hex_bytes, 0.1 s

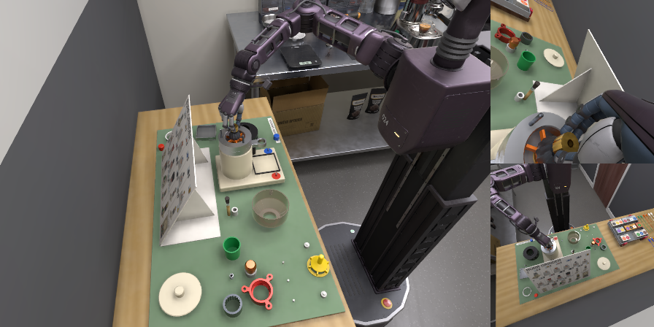R -48 623 754, 0 100 1, -58 1 -82, 16, tips 13 25 104, 20 52 105, 5 55 105, -8 34 52, -17 33 48. Base. Camera 1665, -2 73 69, 100 2 0

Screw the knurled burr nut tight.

8057F88028028019EBFDE80381A7E68017E47F37FD7F17F28008008007FA8007F3800800800
